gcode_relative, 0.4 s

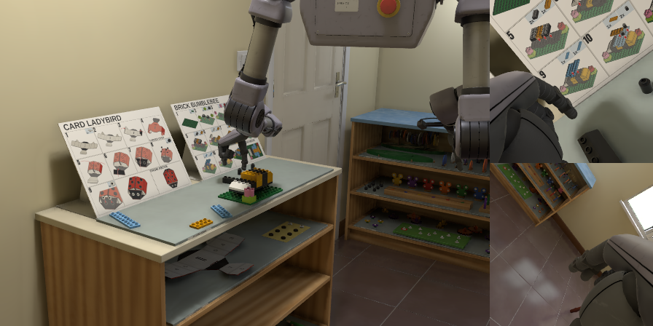R 377 -259 972, 3 -32 -95, 96 -24 11, 96, tips 15 -12 123, 26 105 124, 5 106 125, -16 106 122, -40 102 103. L 393 479 880, 1 0 -100, -27 -96 0, 50, tips 15 -2 124, 24 -90 126, 5 -43 74, -11 -40 66, -27 -38 59. Base. Camera -1306 -174 1361, 91 33 -25, 34 -94 1

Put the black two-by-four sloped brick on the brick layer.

T2 G91 G1 X0.1 Y4.9 Z-22.3 A0.0 B-0.2 C12.2 S49.6
